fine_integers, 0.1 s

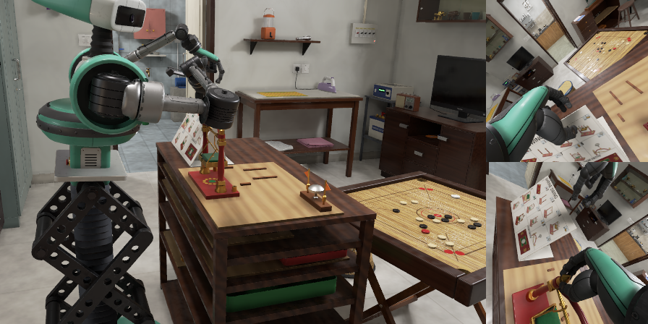R 398 220 251, 7 6 -100, 72 69 9, 8, tips 14 34 124, 23 58 125, 6 57 125, -10 43 56, -22 42 51. L 473 399 356, 8 -1 -100, -100 0 -8, 36, tips 15 -21 124, 24 -73 126, 7 -72 125, -10 -40 66, -21 -39 60. Base. Camera -61 -1365 563, 35 89 -29, 94 -35 3
39760,21956,25053,12140,28521,1252,823,1422,3386,12383,2340,5765,12548,572,5653,12546,-1010,4259,5577,-2200,4199,5060,47348,39852,35604,-21876,21828,-886,3613,1491,-2132,12422,2401,-7266,12563,656,-7226,12532,-984,-3993,6591,-2141,-3878,5959,0,0,0

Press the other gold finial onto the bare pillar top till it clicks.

39737,21879,24167,12148,28528,1222,0,1498,4875,11891,2168,4884,12240,551,4842,12146,-1013,4251,5587,-2137,4130,5101,47355,39842,35598,-21876,21828,-884,3598,1490,-2080,12422,2398,-7272,12561,641,-7183,12531,-988,-3984,6588,-2062,-3863,5879,10,-18,-2
